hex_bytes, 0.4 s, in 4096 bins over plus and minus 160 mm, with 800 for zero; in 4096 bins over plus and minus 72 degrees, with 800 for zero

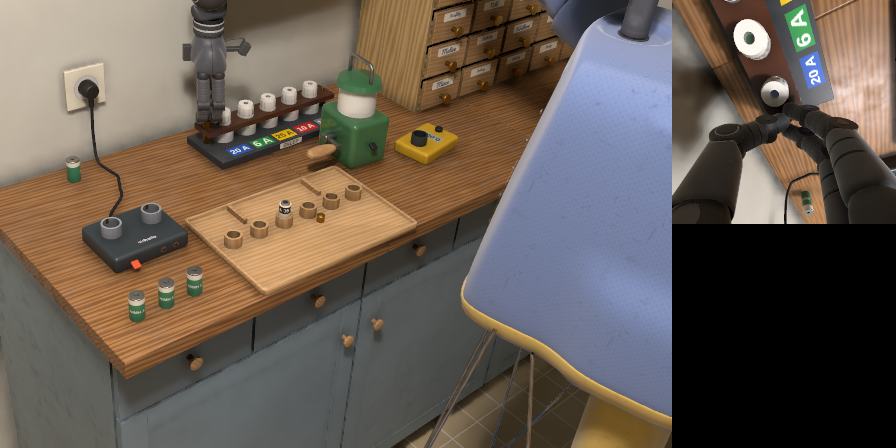R -185 868 1606, -1 100 0, 28 0 -96, 0, tips 0 -4 172, 15 7 177, -15 7 177. Camera 1817, 5 57 82, 100 -9 0

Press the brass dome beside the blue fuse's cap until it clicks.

7F08007A1800800800FFF8007D5810800824803800823802
